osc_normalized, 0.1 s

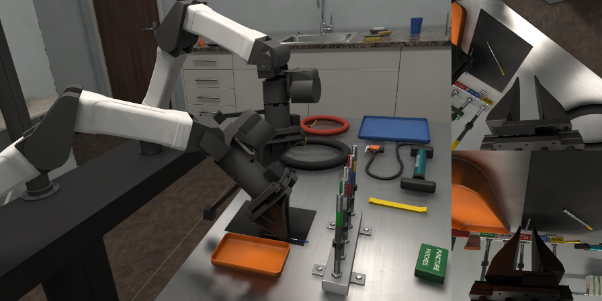R 550 98 15, 72 8 -69, -12 99 0, 20. L 451 227 80, 8 -14 -99, -69 71 -16, 26. Camera 773 -459 449, -47 79 -39, 87 48 -8

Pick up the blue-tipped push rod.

[0.003, 0.001, 0.000, 0.003, -0.005, 0.001, 1.00, 0.000, 0.000, 0.000, 0.000, 0.000, 0.000, 0.31]
